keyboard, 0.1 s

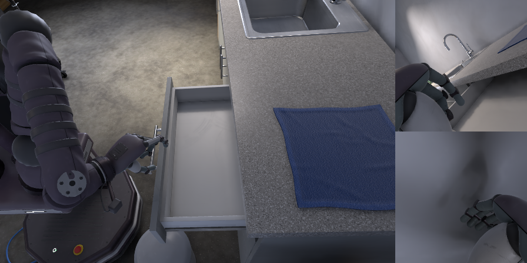R -791 333 90, 95 9 -29, -30 41 -86, 114, tips 15 -24 137, 21 109 141, 4 109 141, -13 110 136, -28 111 118. L -152 566 353, 39 82 42, -53 57 -62, 38, tips 15 -4 140, 15 -79 141, 6 -35 80, -9 -32 70, -22 -32 63. Camera 1489, -6 79 61, 100 7 0

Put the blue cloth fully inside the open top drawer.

L> d21 r5 w1 k4 x1
